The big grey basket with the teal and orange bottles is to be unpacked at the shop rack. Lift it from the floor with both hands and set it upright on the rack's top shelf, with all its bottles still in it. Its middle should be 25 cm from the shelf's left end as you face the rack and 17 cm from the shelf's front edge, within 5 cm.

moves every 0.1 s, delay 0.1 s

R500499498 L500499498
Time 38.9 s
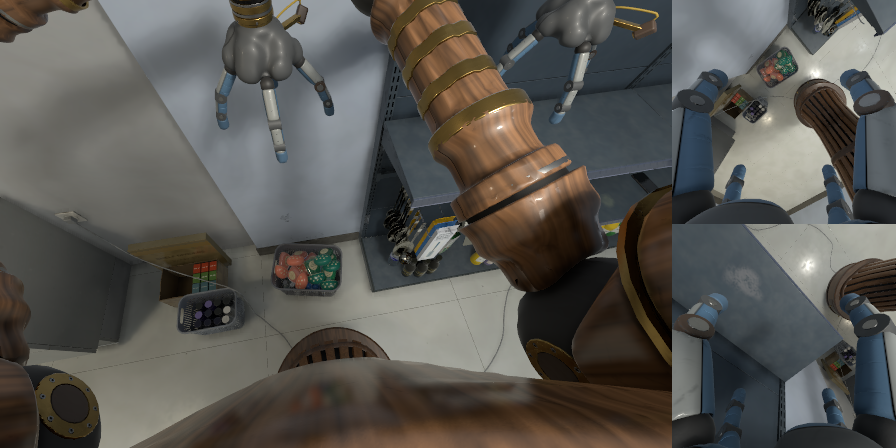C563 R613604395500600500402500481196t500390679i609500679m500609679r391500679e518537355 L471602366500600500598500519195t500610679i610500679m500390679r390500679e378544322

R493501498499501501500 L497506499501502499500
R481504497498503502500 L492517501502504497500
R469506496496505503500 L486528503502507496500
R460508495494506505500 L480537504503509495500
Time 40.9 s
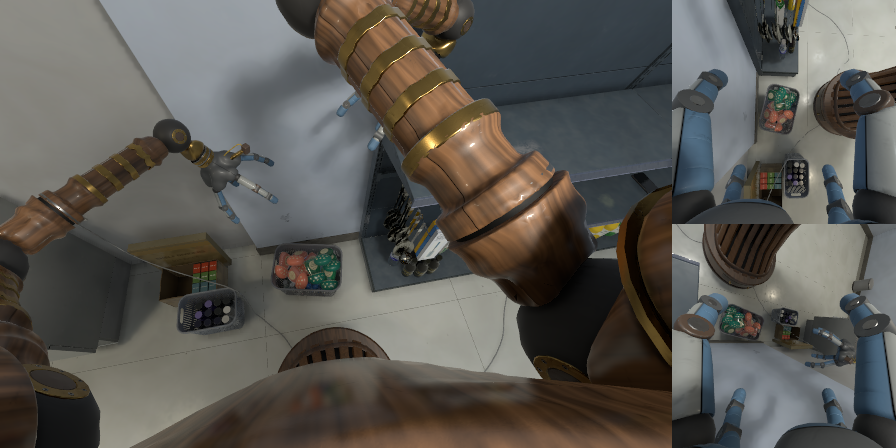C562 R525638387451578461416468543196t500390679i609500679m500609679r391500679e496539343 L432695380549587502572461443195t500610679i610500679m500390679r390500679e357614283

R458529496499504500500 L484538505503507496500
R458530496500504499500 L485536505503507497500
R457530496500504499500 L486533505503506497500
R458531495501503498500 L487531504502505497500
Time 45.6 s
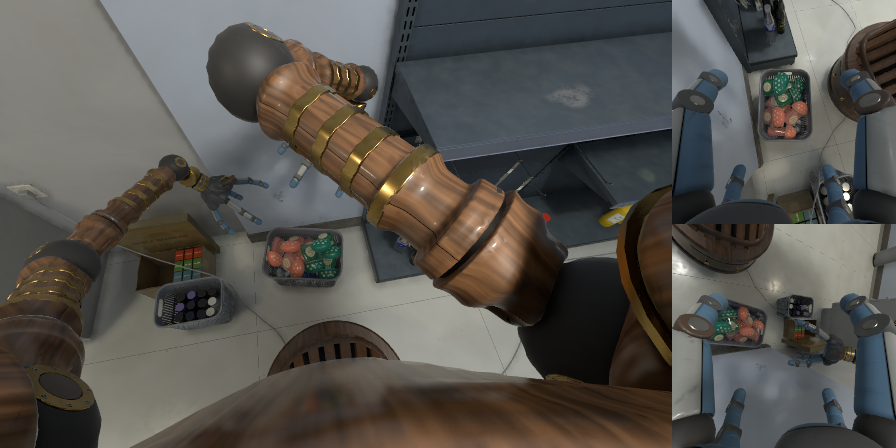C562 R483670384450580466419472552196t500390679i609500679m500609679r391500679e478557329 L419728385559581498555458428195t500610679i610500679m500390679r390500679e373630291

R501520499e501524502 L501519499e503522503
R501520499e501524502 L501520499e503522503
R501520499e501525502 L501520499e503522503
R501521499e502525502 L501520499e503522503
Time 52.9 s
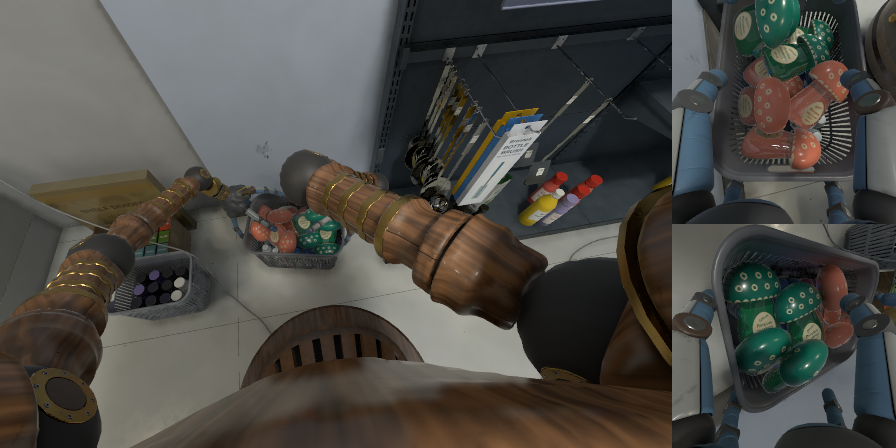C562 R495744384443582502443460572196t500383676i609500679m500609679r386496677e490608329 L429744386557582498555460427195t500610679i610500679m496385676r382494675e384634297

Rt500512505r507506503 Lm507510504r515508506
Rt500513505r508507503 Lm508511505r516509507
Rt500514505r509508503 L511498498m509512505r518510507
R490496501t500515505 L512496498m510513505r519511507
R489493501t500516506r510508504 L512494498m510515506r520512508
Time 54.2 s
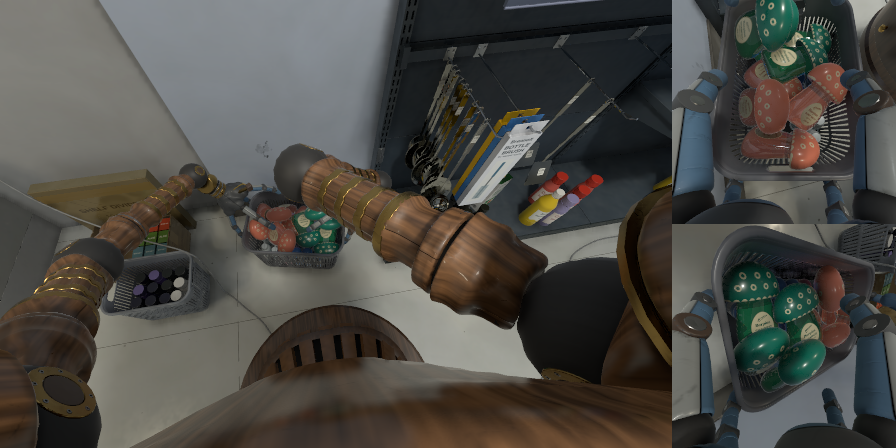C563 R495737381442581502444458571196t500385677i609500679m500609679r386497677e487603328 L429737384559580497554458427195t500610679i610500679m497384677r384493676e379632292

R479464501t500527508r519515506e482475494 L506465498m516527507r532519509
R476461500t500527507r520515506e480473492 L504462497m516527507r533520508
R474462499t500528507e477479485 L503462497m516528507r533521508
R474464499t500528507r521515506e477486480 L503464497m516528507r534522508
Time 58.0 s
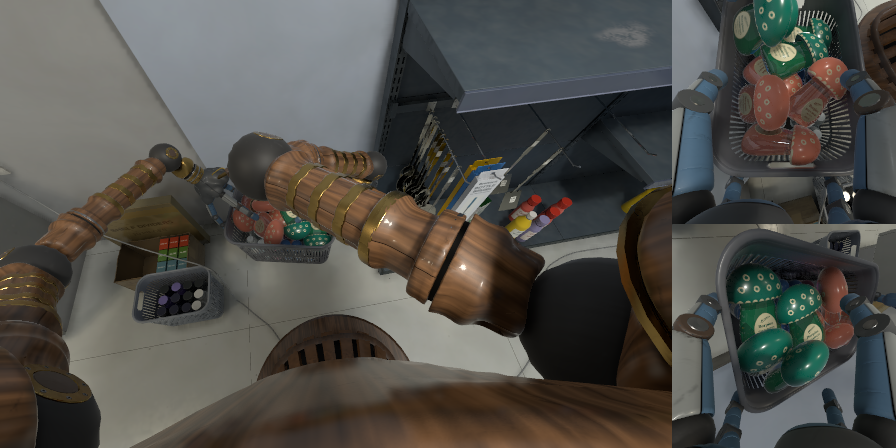C563 R489715379443582501443460572196t500389679i609500679m500609679r389501678e475588319 L420715381558582497554459426195t500610679i610500679m500390679r389500678e365622284

R483468502e496473497 L518469499e505482505
R482466502t500535507r536506508e495472497 L518468499e504481504
R482466502e495472497 L518468499e504480505
R483466502e495472497 L518467499e504480505
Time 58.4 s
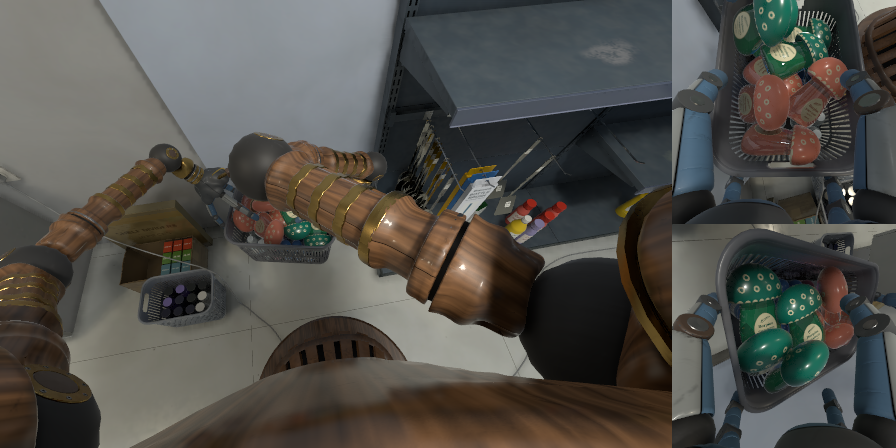C563 R489715379443582501443460572196t500389679i609500679m500609679r388501678e475589319 L420715381558582497554459426195t500610679i610500679m501390679r390500679e365624284

R483467502r537506508e496473497 L518468499m514530507e504480505
R483466502e495472497 L518467499r544523506e504480504
R483467502e496472497 L518468499e504481505
R483467502r538505508e495472497 L518468499e504481505
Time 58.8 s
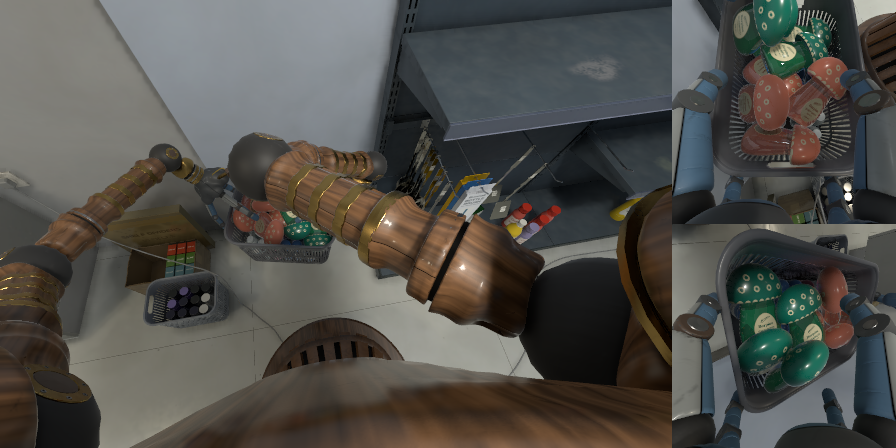C563 R489715379443582501443460572196t500389679i609500679m500609679r389501678e475589319 L420715381558582497554459426195t500610679i610500679m501390679r390500679e365623284

R483468502e496474497 L518470498m513529506e504481505
R482467502t500536507e496473497 L518469498e504481505
R482467502r538505508e495472497 L518468499e504481505
R483469502r539505508e496474497 L518469499e505482506
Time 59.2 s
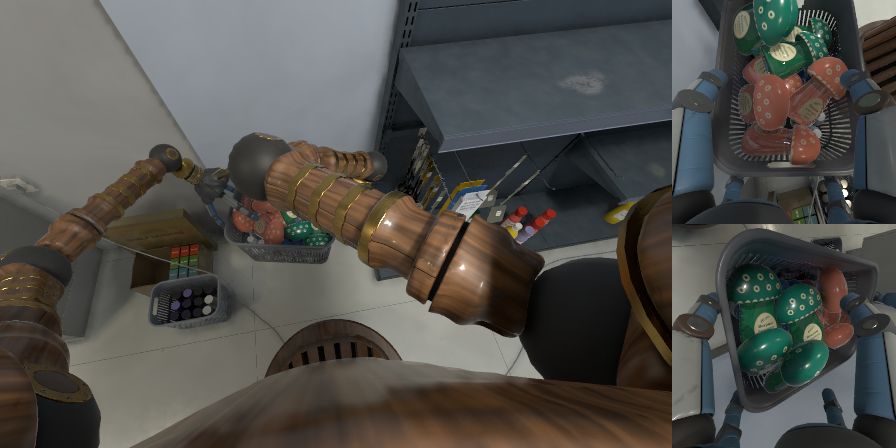C563 R489715379443582501443460572196t500389679i609500679m500609679r389500678e475588319 L420715381558582497554459427195t500610679i610500679m501390679r390500679e365622284

R483468502e496473497 L519469499m513529506e505481505
R483466501e496472497 L519468498e504480505
R483466501r540505508e495472497 L519467498r544522506e504480505
R483467502e496473497 L518468498m512529506e505481506
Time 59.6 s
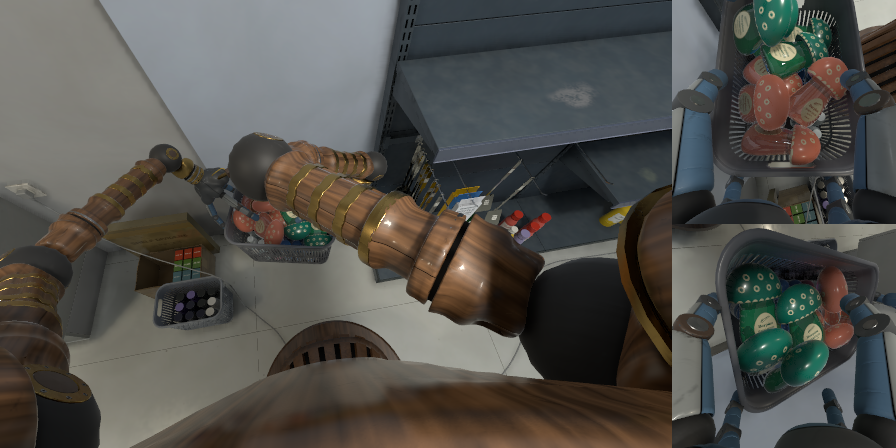C563 R489715378443582501443460572196t500389679i609500679m500609679r389500678e475588319 L420715381558582498554459426195t500610679i610500679m501390679r390500679e365622283

R482467502t500537507e496472497 L518468499e505480506
R483466502r540505508e496471497 L518468499e505479506
R483467501e496472497 L519468499e505479506
R483469501r541505508e496473497 L519469498e505480506
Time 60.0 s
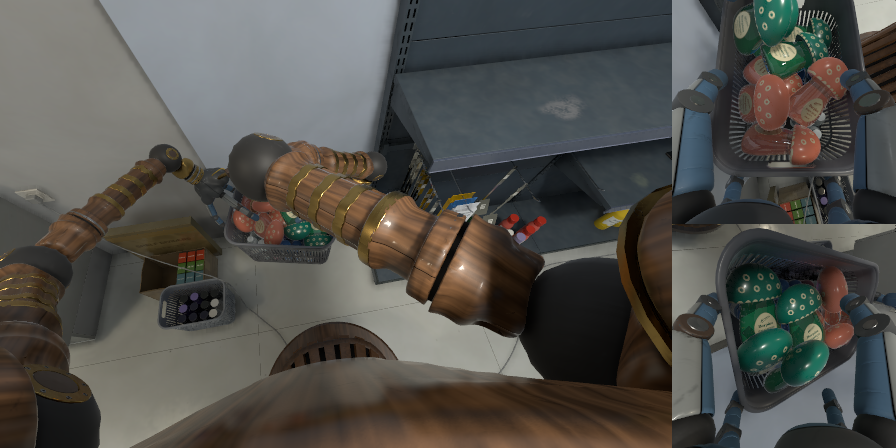C563 R489715378443582501443460572196t500390679i609500679m500609679r389500678e475589319 L420715381558582498554459426195t500610679i610500679m501390679r390500679e366622283

R483471501e497475498 L518472498e506482506
R483474502e497479498 L518476498e506486506
R483478502t500537507r541504508e496483497 L519479498e506491506
R483482501 L519483499m511529506e505495506
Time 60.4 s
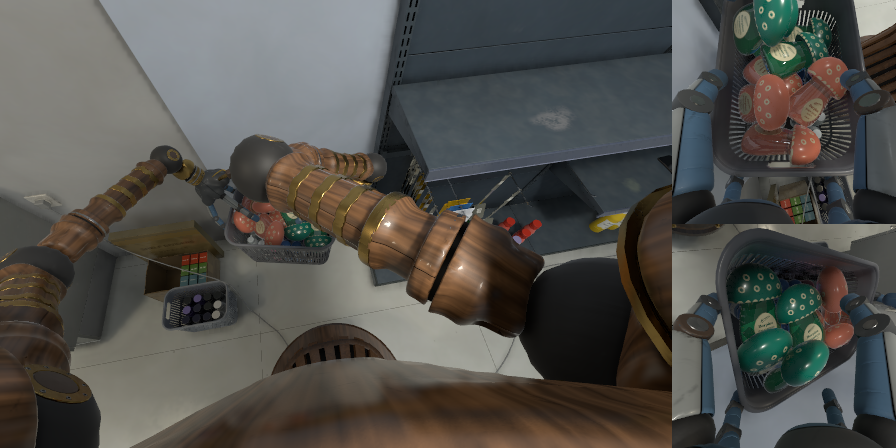C563 R489717379443582501443460572196t500390679i609500679m500609679r389501678e475590319 L420717381558582498554459426195t500610679i610500679m501390679r390500679e366624284

R483484501r542504508 L518485499r545521506
Rt500538507 Lm511528505
hold
hold
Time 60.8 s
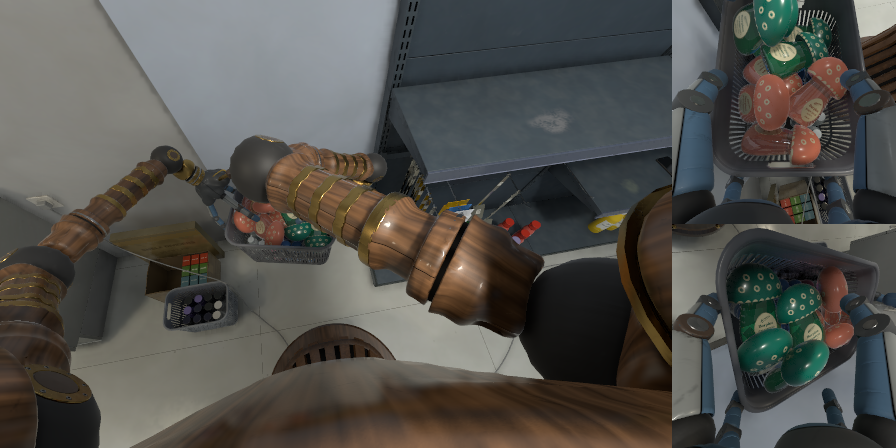C563 R489717378443582501443460572196t500390679i609500679m500609679r389501678e475591319 L420716381558582497554459426195t500610679i610500679m500390678r390500679e366624284

R483487501
hold
R483484501e496489498 L518485498m511528506e505497506
R483480501r543503508e496485498 L518481499e505493506
R483475501e496480498 L518476499e505488506
R483471501e496477497 L519471498e504484506
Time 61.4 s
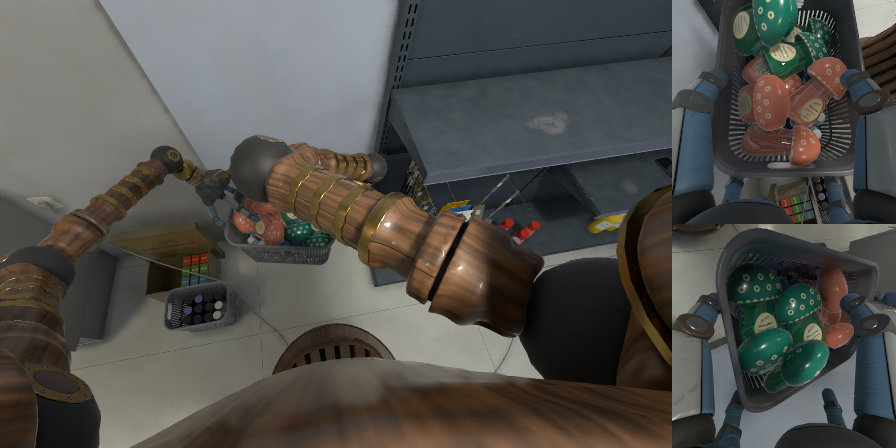C563 R489717378443582501443460572196t500390679i609500679m500609679r389500678e475590319 L420717381558582497554459426195t500610679i610500679m500390678r390500679e366623283

R483467501e496473497 L519467498m511528507e504480505
R483464501e495470498 L518464499e504478505
R483460501e495467498 L518461499r546521506e503477505
R483462501r544503508e495468497 L518463499m511529507e503477505
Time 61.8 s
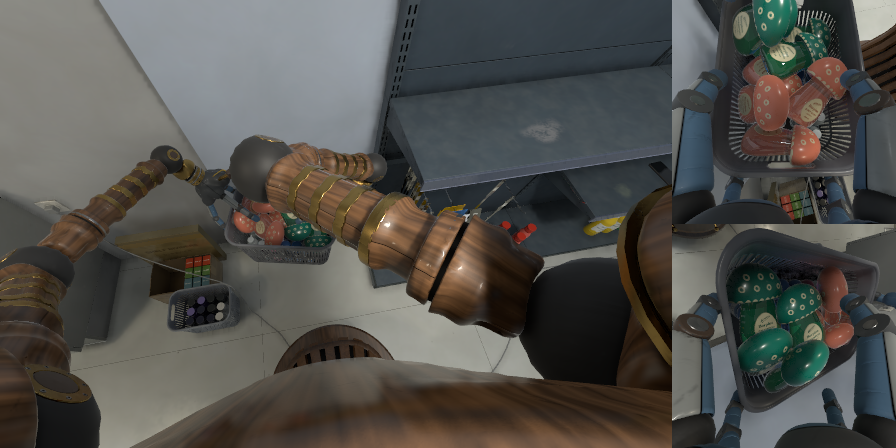C563 R489716378443582501443460572196t500390679i609500679m500609679r389500678e475589319 L420716381558582497554459426195t500610679i610500679m500390678r390500679e366623283

R483464501e495470497 L518465498e504478506
R483466501t500538507e496471498 L519467498e505479506
R483465501e496470498 L519466499e504479506
R483466501e496472498 L519468499e504480506
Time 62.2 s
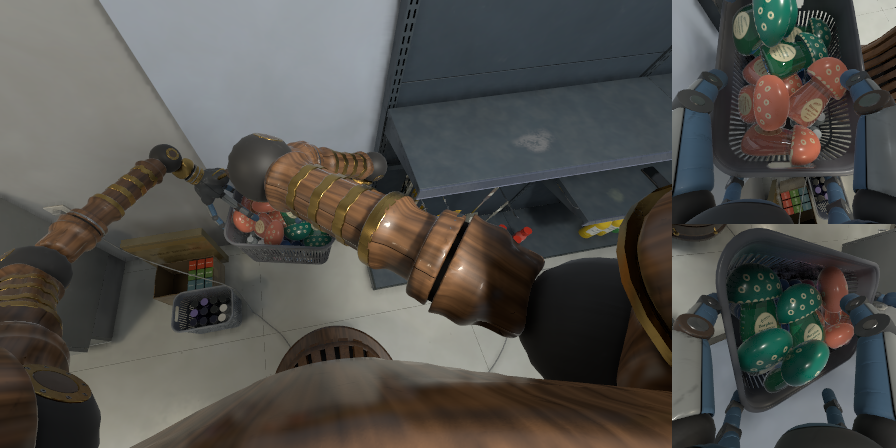C563 R489715378443582501443460572196t500390679i609500679m500609679r389500678e475590319 L420715381558582497554459426195t500610679i610500679m500390679r390500679e366624283

R483468501e496474497 L518469498e505481506
R483467501e496473497 L518468498e505480506
R483466501r545503508e496471498 L518467498r546520506e504479506
R483467501e496472498 L519468498e505480506
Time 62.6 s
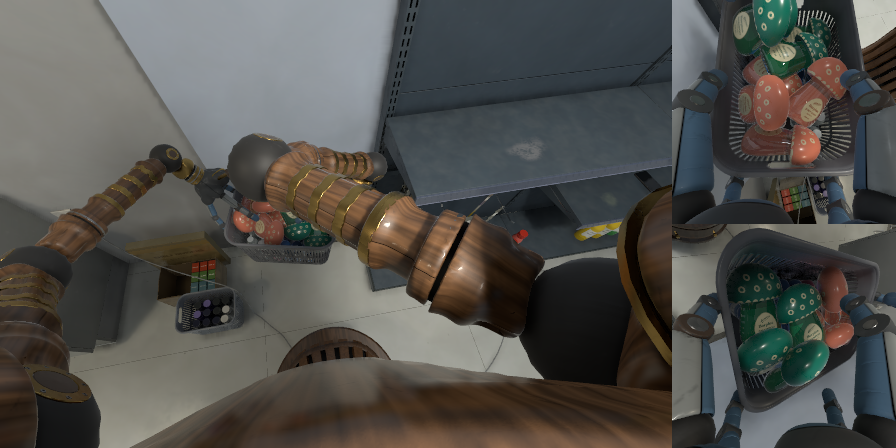C563 R489715378443582501443460572196t500390679i609500679m500609679r390500678e475588318 L420715381558582497554459426195t500610679i610500679m500390679r390500679e365622283

R483467501r545502508e496472497 L519468498e505480506
R483466501e496472497 L519467498e505480506
R483465501e496471498 L519466499e505479506
R483466501e496472498 L519467498m512530507e505479507
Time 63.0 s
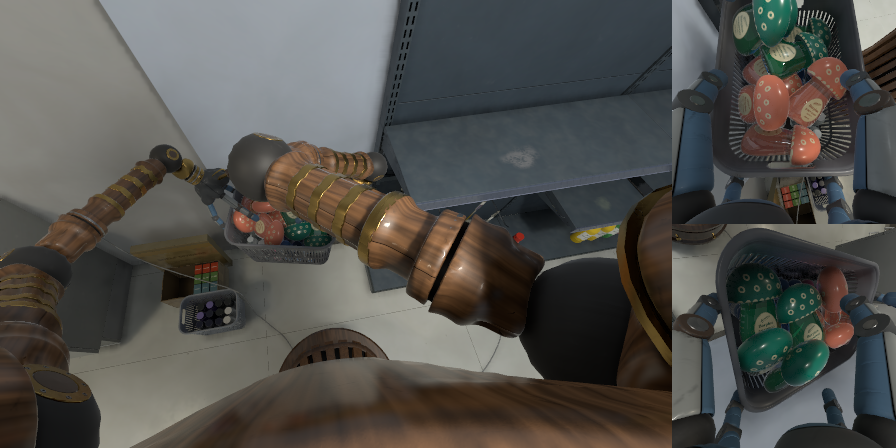C563 R489715378443582501443460572196t500390679i609500679m500609679r390500679e475588318 L420715381558582497554459426195t500610679i610500679m500390679r390500679e366622283

R483467501e496472498 L518468498e505479507
R483466500e496472498 L518467498e505480506
R483466501e496471498 L519466498e505480506
R483466501e496472498 L519467498r547520506e505479507
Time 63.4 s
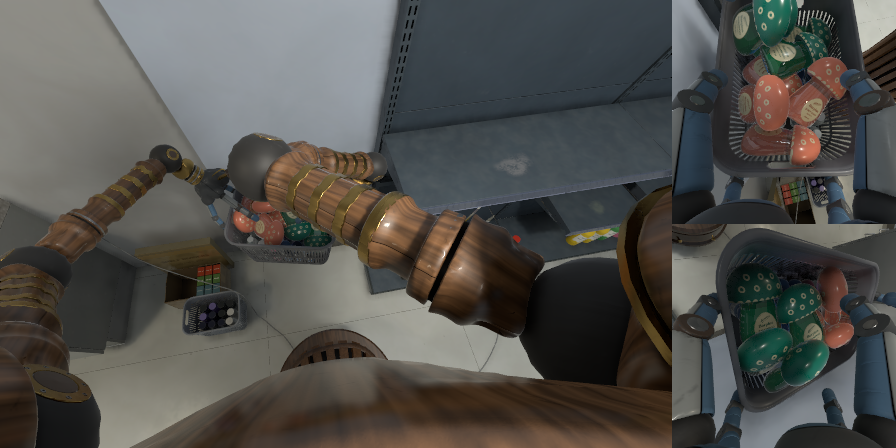C563 R489715378443582501443460572196t500390679i609500679m500609679r390500679e475588318 L420715381558582497554459426195t500610679i610500679m500390679r390500679e366623282

R483467501e496473498 L519468498e505479507
R483467500e496473498 L519468498e505480507
R483467500r546502507e496473498 L519468498e505481507
R483469501e497475498 L519471498e506482507
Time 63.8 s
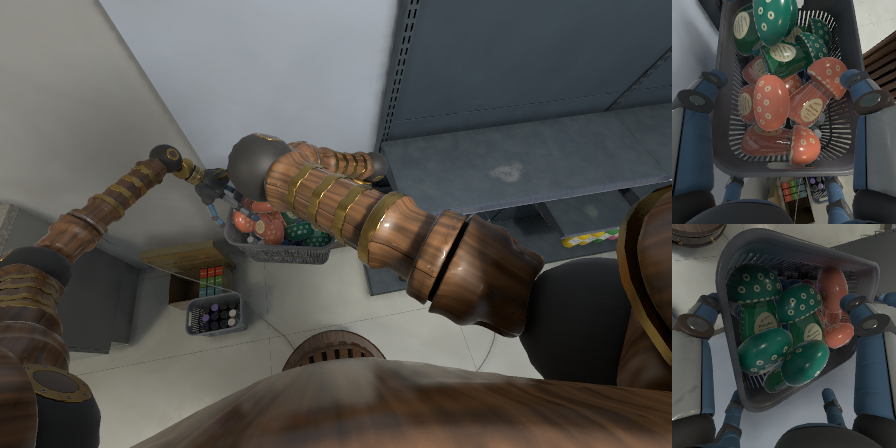C563 R489715378443582501443460572196t500390679i609500679m500609679r390500679e475588318 L420715381558582497554459426195t500610679i610500679m500390679r390500679e366623282

R483474501t500539507e498478498 L518475498e508483508
R483479500e498483498 L519480498e507488508
R483484500 L519484498e506495507
Le505500507
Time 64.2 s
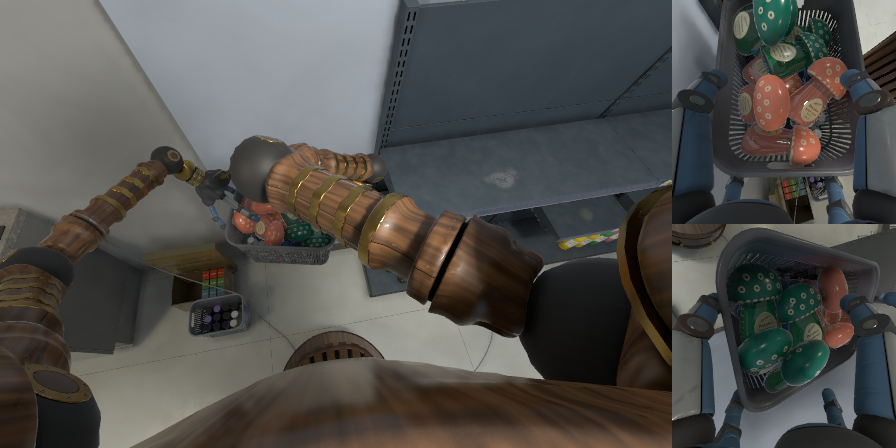C563 R489717378443582501443460572196t500390679i609500679m500609679r390500679e475591318 L420717381558582497554460426195t500610679i610500679m500390679r390500679e366624283

hold
hold
hold
R483481500r545502508 L519482497
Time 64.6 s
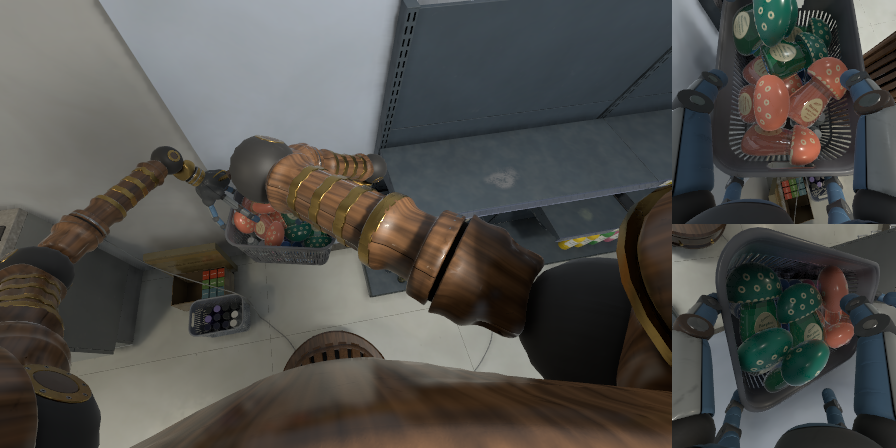C563 R489717378443582501443460572196t500390679i609500679m500609679r390500679e475591318 L420717381558582497554459426195t500610679i610500679m500390679r390500679e366624282

R483474500 L519475497
R483468500 L519469498
R483464500 L519465498
R483458501 L519459498
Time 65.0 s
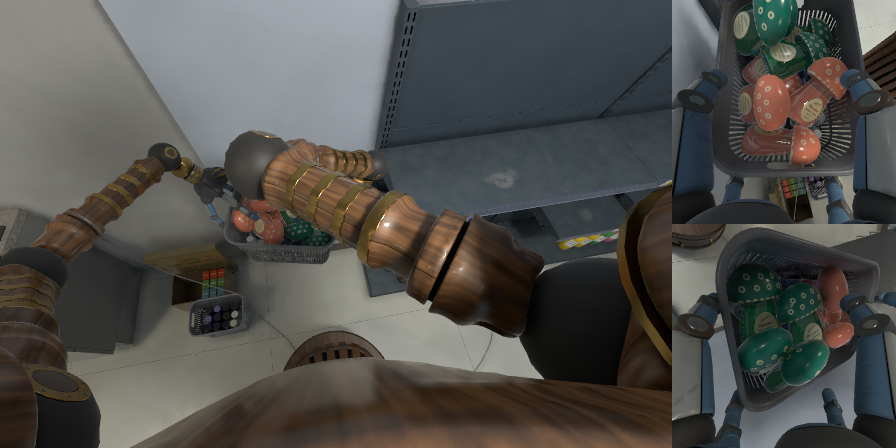C563 R489711378443582501443460572196t500390679i609500679m500609679r390500679e473585318 L420711380558582497554460426195t500610679i610500679m500390679r390500679e363621281

R483453501e489471493 L519453498m512530507
R483447500r545503508e488467491 L519447498
R484443500e488463490 L519443497r547520506
R484439500e490460491 L519439497
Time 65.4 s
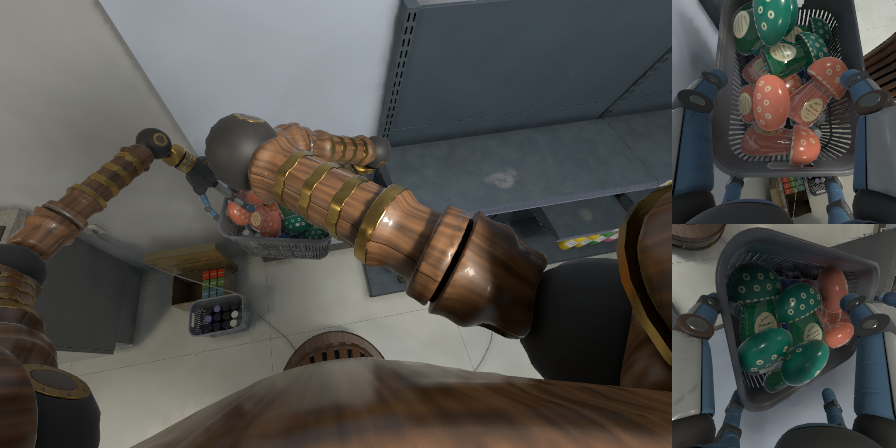C563 R489695378443582501443460572196t500390679i609500679m500609679r390500679e470574315 L420695381557582497554460426195t500610679i610500679m500390679r390500679e358614280

R484437500500501503500e491458491 L519436497
R485436501e493459491 L520436497499497498500m512531507e497488508
R487436502501500503500 L522436497e494478508
R491437502501500503500 L525437497r548520506
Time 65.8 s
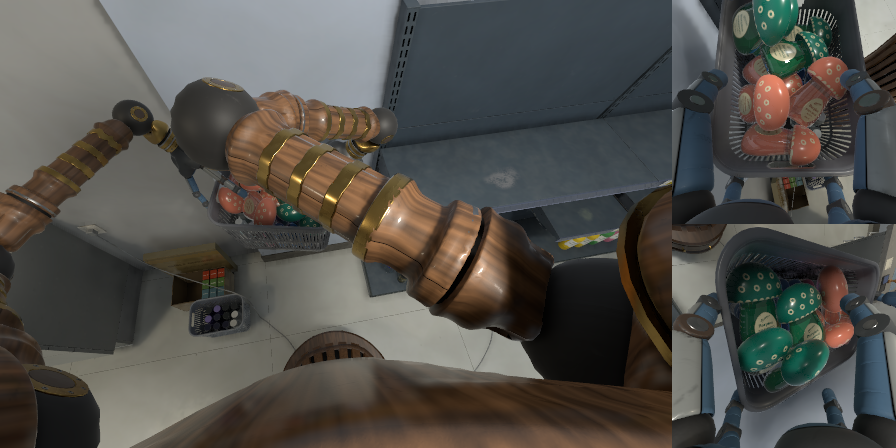C563 R489673379443582500443460572196t500389679i609500679m500609679r390500679e468558313 L421673381557582498555460427195t500610679i610500679m500390679r389499678e353605280

R494437502r545504508 L529437497500497498500
R500439503500500503500 L535438498
R505441504 L539440499500497497500
R512445506501500503500e508474504 L546444500500497497500
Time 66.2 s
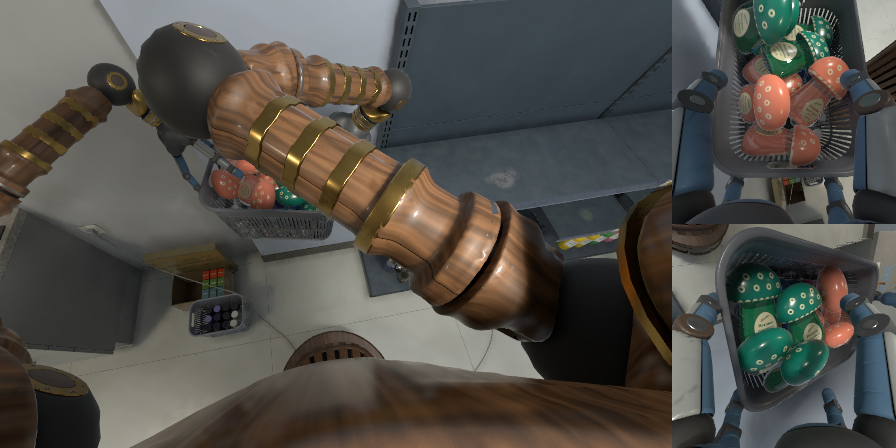C563 R493653380443582499442460571196t500389679i609500679m500609679r390499679e469547313 L425653381557582499557460428195t500610679i610500679m500390679r389500678e351596282

R518449507 L552448501500497497500m512531506
R524455507500500503500r545505508 L558454502500497497500
R528461508500500503500t500540507 L562460503500497497500r549521506
R532469508 L566466503500497497500
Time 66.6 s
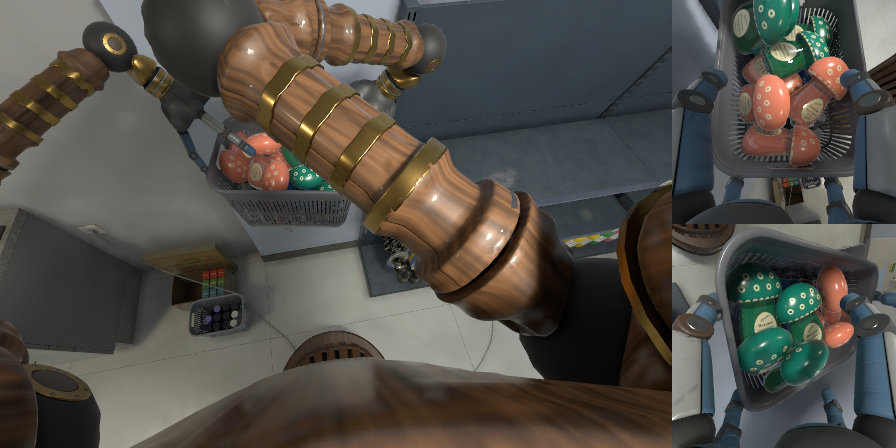C563 R508634384443582498440460569196t500389679i609500679m500609679r390499679e478537322 L440635384557582500558460429195t500610679i610500679m500390678r389499678e353586292

R534473508501500503500 L567471503r549521506
R535479508e529489526 L568477503501497497500
R535483509501500503500r545506508e535484527 L569480503501496497500m513532507r549522506
R536486508e534491526 L569484503r550522506
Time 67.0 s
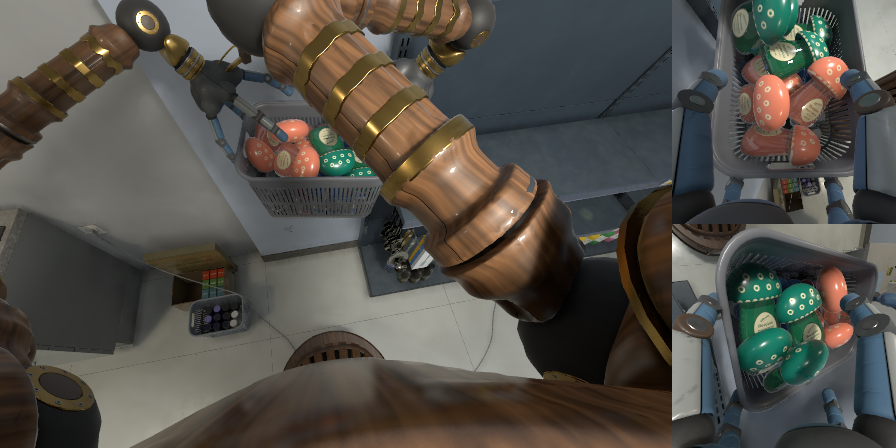C563 R529628389443582497439460568196t500389679i609500679m500609679r390499679e491533335 L460629387557582501559460430195t500610679i610500679m499389678r389499678e361582303

R536488508500500502500e533500525 L570486503500496497500
R536490508500500502500r546507508e533505524 L570487503
R536490508e539497523 L569486503501497497500m513533507r550523506
R535490508501501503500e543489520 L569486503501496497500r550523506
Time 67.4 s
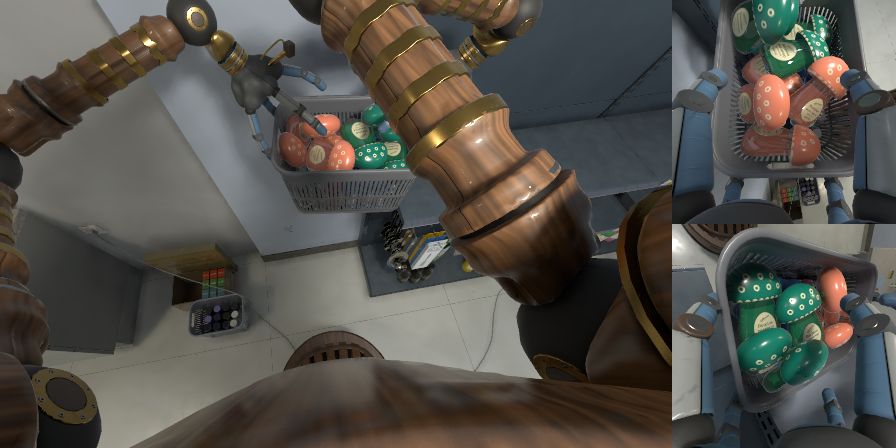C563 R551627394443582495437460567196t500390679i609500679m500609679r389499678e508534347 L482628391556583501561460432195t500610679i610500679m499389678r389499678e372580315

R535489507501500503500e540495518 L569485503
R534489507r546508508e537504517 L568485503
R533490507501501502500 L567485503501497497500m514533507
R532491507e542500513 L567486503r550523506
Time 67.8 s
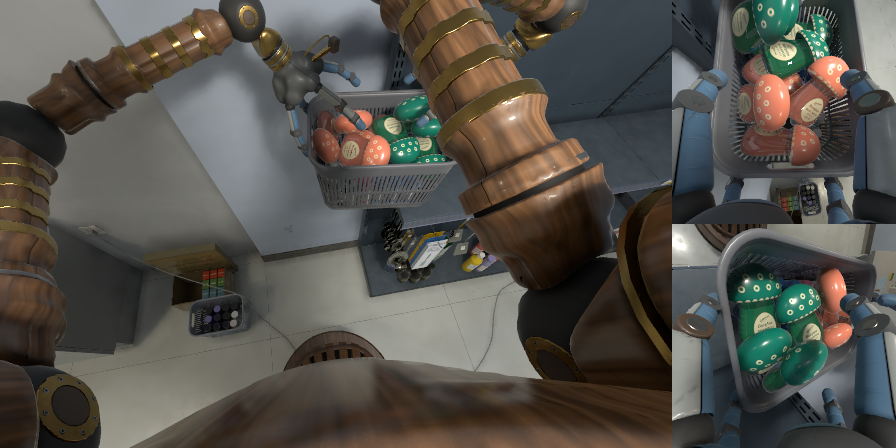C563 R572627399443582495436460566196t500390679i609500679m500609679r389499678e527535355 L504628395556583502562460432195t500610679i610500679m500390678r389499678e386578325

R532490507t500539506r547508507e546494510 L566485503501497496500
R533489507e546499509 L566484503r550524506
R532489506501501502500r547509507 L567483503501497497500
R532489506t500538506 L567483503
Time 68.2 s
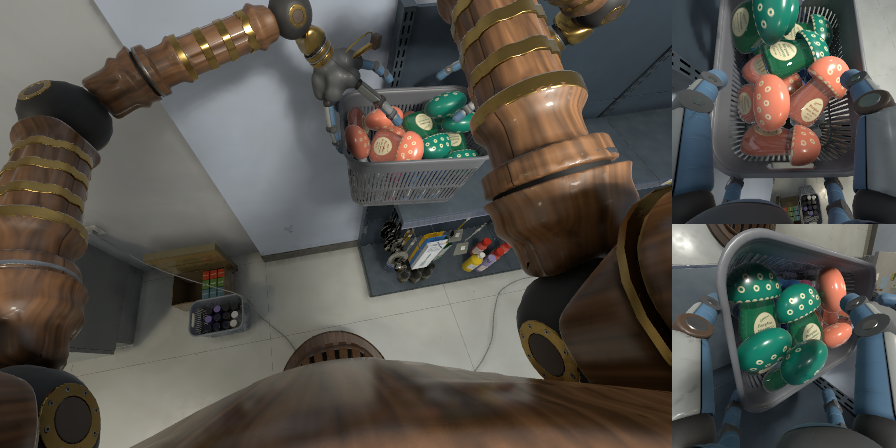C563 R594627403443582494436460566196t500390679i609500679m500609679r389499678e548535360 L526629399557582502562459433195t500610679i610500679m500390678r389499678e404577334

R532490506e546504503 L566483504m514533508
R530490506t500537507e550500500 L564483503
R528488507t500536507r548509508e547506499 L562483502m514533507
R523488506t500535507 L558482501
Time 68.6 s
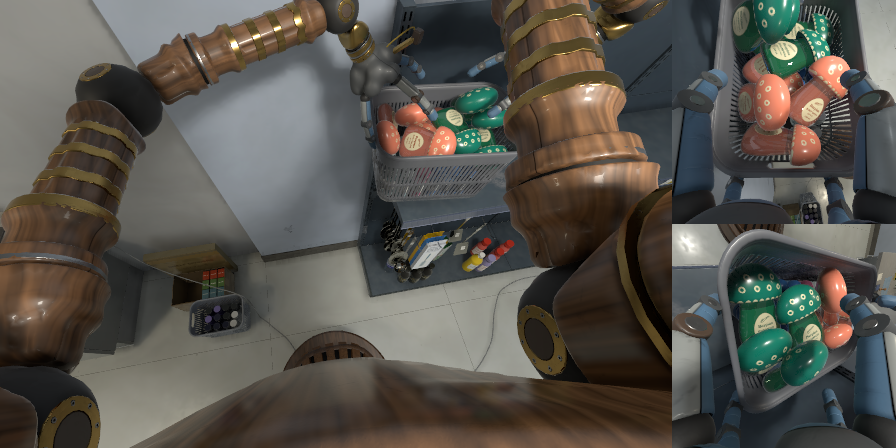C563 R615628407443582494436460566196t500391679i609500679m500609679r389499678e569537360 L547629403556583502562460433195t500610679i610500679m500390679r389500678e423575339

R518488505t500535507 L553482500
R511488503t500534507r549509508 L546481499
R505489502 L540481498
R501489502t500534507r549510508 L536481497r550524505
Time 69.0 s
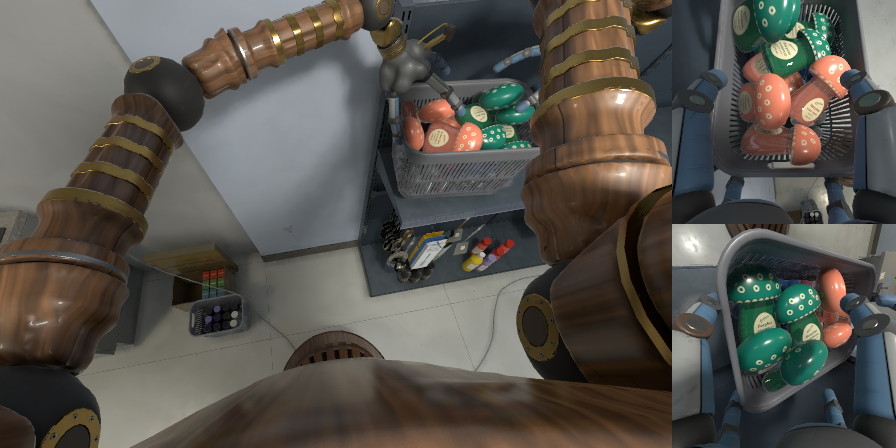C563 R630627410443582495436460566196t500389678i609500679m500609679r389499678e582542359 L562629407556583503562460433195t500610679i610500679m500391679r389500678e437574340

R499488502 L533481496
R498490502t500534507r549511507 L533482496
R498493501 L533485496m514532506
R497496501t500533507 L532489495
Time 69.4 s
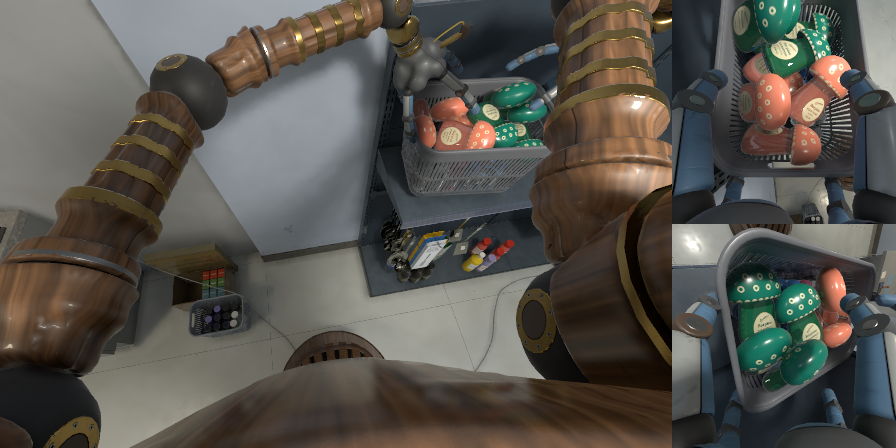C563 R638628412443582495436460566196t500389678i609500679m500609679r389499678e592545357 L570630408556583503562460433195t500610679i610500679m500391679r389500678e446573340

R495499501r550512507 L530492495m514531506
R491502500 L525495494
R486503500t500532508 L521495493m514530506
R482500499 L518493493
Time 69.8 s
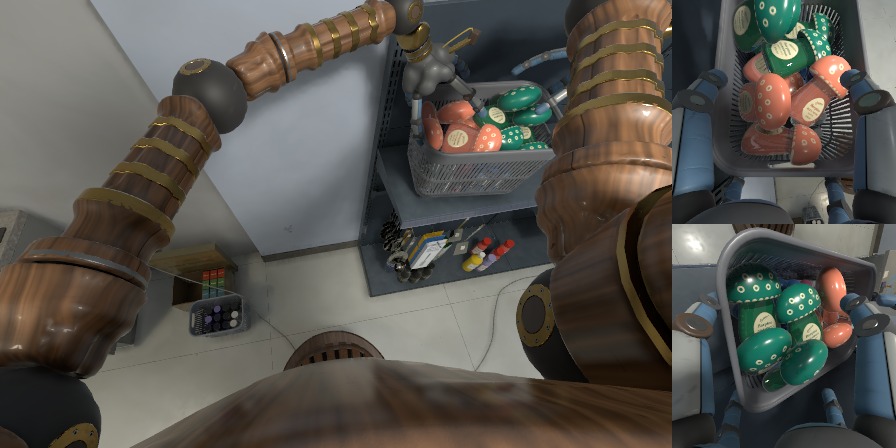C563 R643633413443582495437460566196t500389678i609500679m500609679r390499678e596550356 L575635409556583503562460433195t500610679i610500679m500392679r389501678e451576339

R480496498 L516489493r550523506
R480493498r550513507 L515485493m514529506
R481491498 L516483492
R482491498t500533507r549513507 L517483492
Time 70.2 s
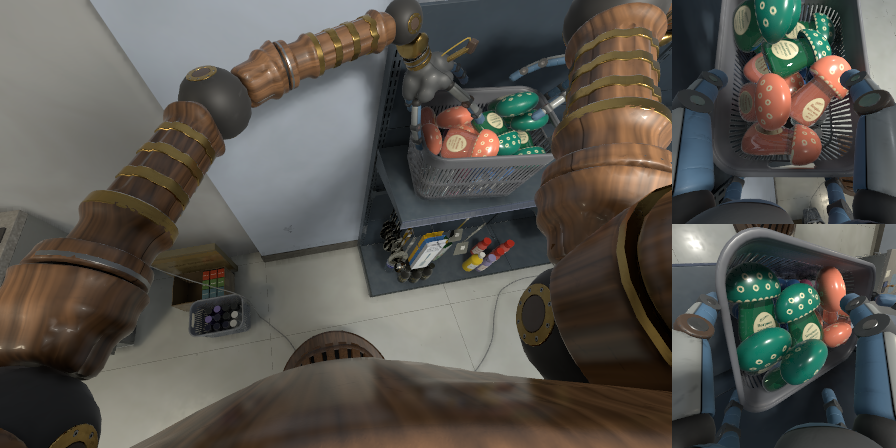C563 R644636413443582495437460566196t500389678i609500679m500609679r390499678e598552356 L575638409556583503562460433195t500610679i610500679m500391679r389500678e452577339

R482491498r549513507 L517484492
R481492499 L517484493m514528506
R481491499r549514507 L516484493
R480491499 L516484493m514528505
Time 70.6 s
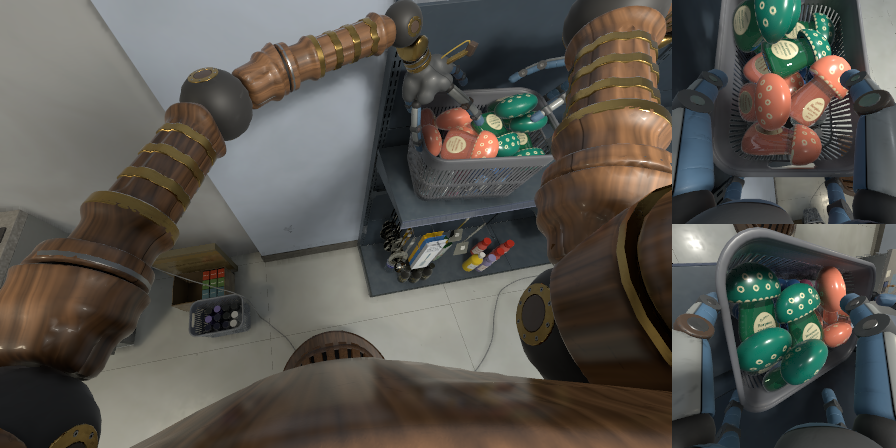C563 R644638413443582495437460566196t500389678i609500679m500609679r390499678e598553356 L575639409556583503562460433195t500610679i610500679m500392679r389500678e452578339

R480492499t500533507 L515485494m514527505r550522506
R480492499 L515486494
R480493499 L516487493
R480493500 L516488493m513525505
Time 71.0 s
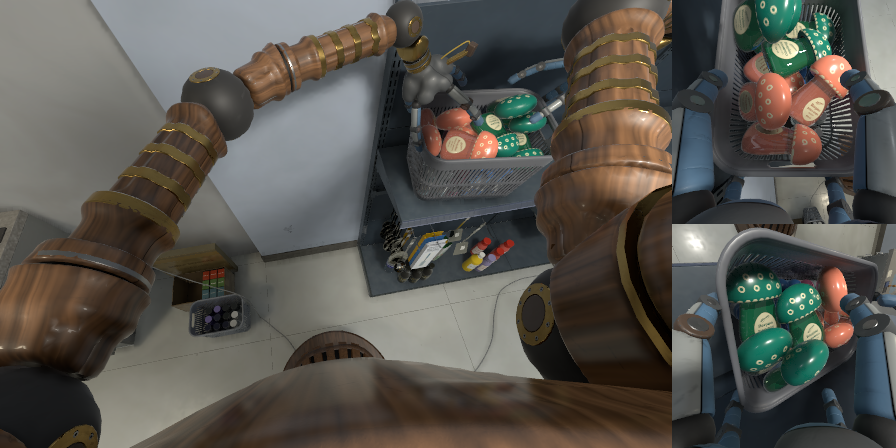C563 R644638413444582496437460566196t500389679i609500679m500609679r390500678e598554357 L575640410556583503563461433195t500610679i610500679m501393679r389501678e453578340

R480493500t500533507 L516489493m512524505r550521506
R479494499 L515490493
R479495500r548513507 L515491493m511523505r550520506
R479496500 L515492494m511522505
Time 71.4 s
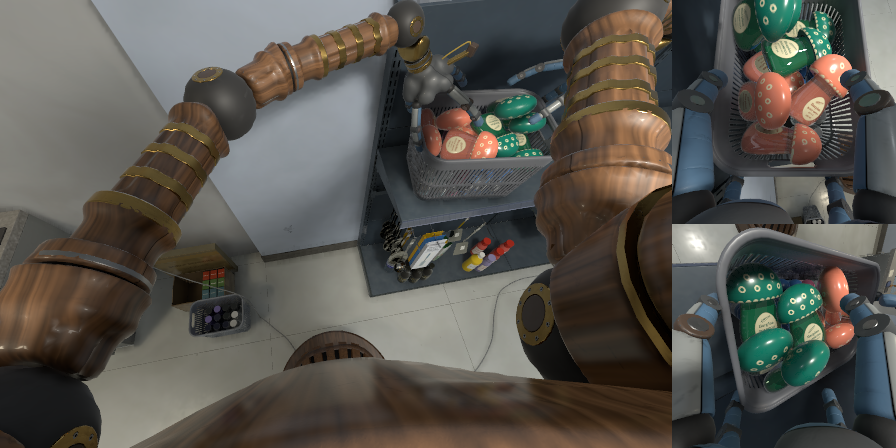C563 R644639413444583496436461566196t500390679i609500679m500609679r390501678e598554357 L575640410555584503563461433195t500610679i610500679m502393680r390502679e454578340

R479497500 L516493494m510522505r549519506
R479498500 L516494494m509521505
R479498500r547511508 L516495494r548518506
R479498500 Lm508520505
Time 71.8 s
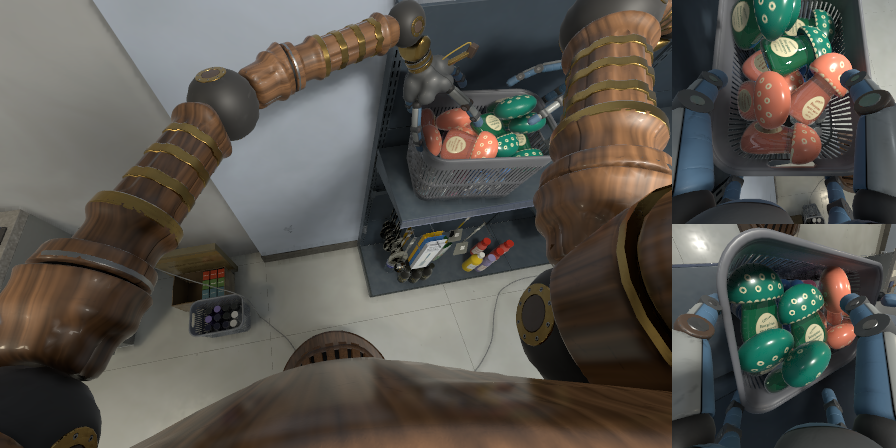C563 R645640414445584496436462566196t500391679i609500679m500609679r390502679e598555358 L576640411554584503563462433195t500610679i610500679m503393680r392502679e456578341

Rr547510508 Lm507519505r547517505
Rt500531507r547509508 Lm506519505r546517506
L515495495m505518505r546516506
R480498500t500530507r546508508
R484498500 L510495494m504517505r545515506
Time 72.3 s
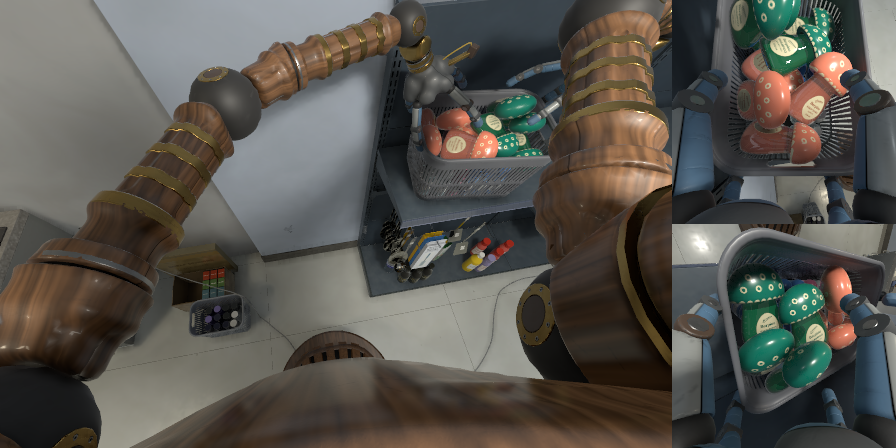C563 R645640414446584496436462567196t500391679i609500679m500609679r391502679e598554358 L576640411554584503563462432195t500610679i610500679m503393680r392502679e456577341

R489498501r546507508 L505495494
R494498501t500528506r544506507 L501495494m502516505r543514506
R497497499t500524505r541505506 L498494495m501514504r540512505
R499497498500499505500t500518503r536503505 L495493495m500511503r536511504
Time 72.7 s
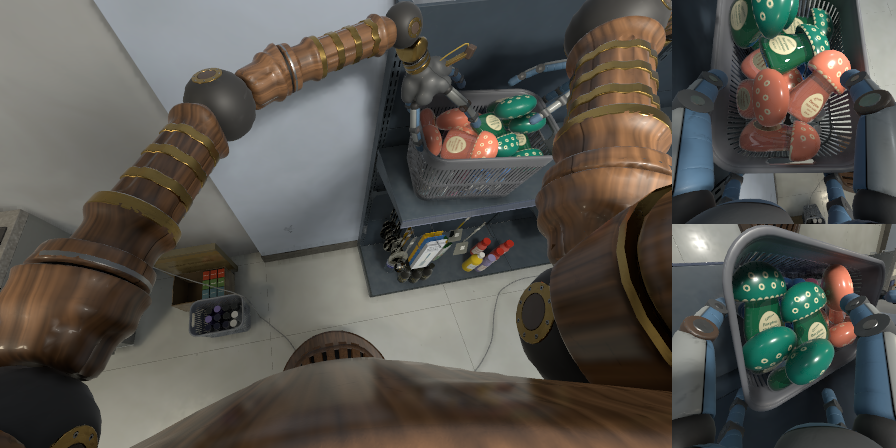C563 R647640415445583496436461567188t500402683i609500679m500609679r400505682e603557356 L574640410555583503562461432192t500610679i610500679m506398682r399506682e451579341

R502496497t500512502r532502504 L493492496m499506502r532510503
R503491495t500506501r526501503 L492487497m498501501r527509503
R505485495501500501500t500499499r521500502 L492481497m495492498r520508502
R505477495501500498500t500492498r514500501 L492471497m495487496r513507501
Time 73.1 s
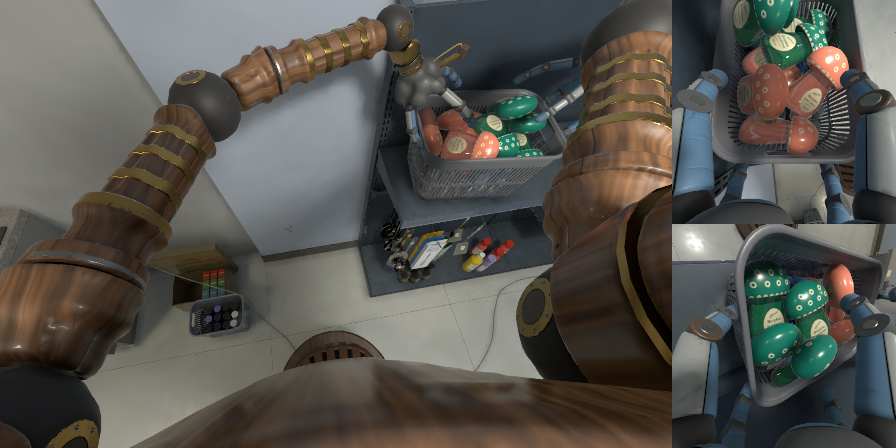C563 R651639416442582495437459566178t500412685i609500679m500609679r410503685e610559352 L571639409557582504562460432186t500610679i610500679m505404684r410508685e445579341

R505467494501500494500t500488497r508501501 L490461496m496488496r509506500
R504460488502499490500t500485496r503502500 L490453488m498492497r506505500
R504461481502499488500t500486496r488500498 L492456480m499496498r488495498
R505467473500500490500r476498495 L496463473r476490495
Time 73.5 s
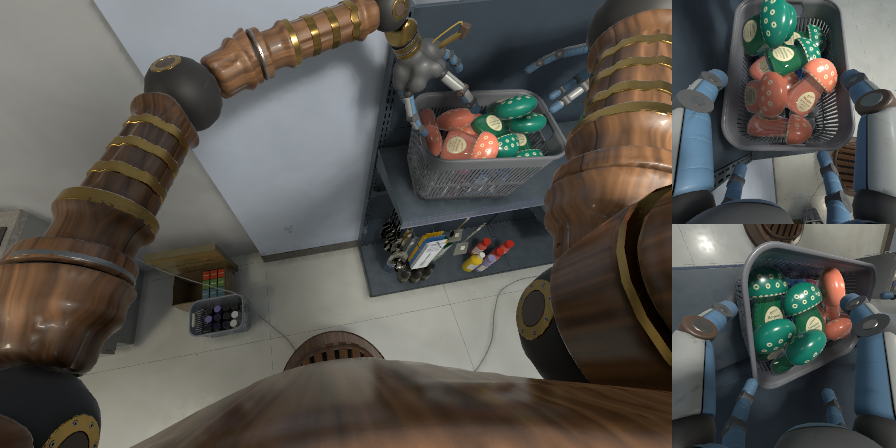C563 R654626414451587497433465566192t500398681i609500679m500609679r417503685e600546357 L568623406558581505562459433195t500610679i610500679m500392680r417511685e438570343

R507473466499500494500r476497494 L502472467r476490495
R508479468 L504479470r484494495
R508483474499499499500t500499500r492499497 L504484475
R504490483 L502490485
